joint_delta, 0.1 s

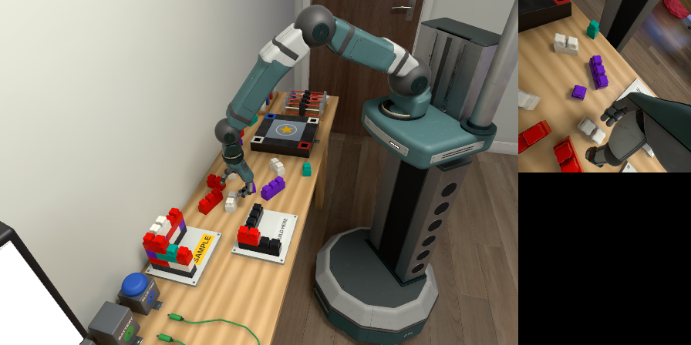R joints 8 53 89 42 -156, 602 -104 92, 46 -31 -83, -71 43 -55, 52, tips 16 13 124, 21 81 125, 4 80 125. Torso joints 707. Base. Camera 765 744 845, -23 -74 -63, -94 34 -6

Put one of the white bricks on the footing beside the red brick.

R500510493496501500t500500500i500500500m500501500
